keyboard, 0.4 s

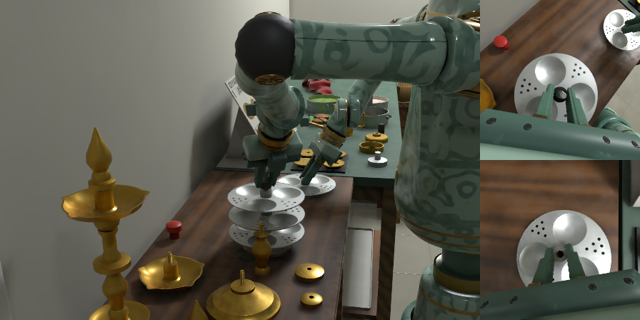R 159 564 1439, -53 85 -3, -6 0 100, 21. L 38 437 1112, -13 87 47, 96 -1 28, 21. Base. Camera 593, -1 33 94, 100 4 0

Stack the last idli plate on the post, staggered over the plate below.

R> x9 L> f4 z20
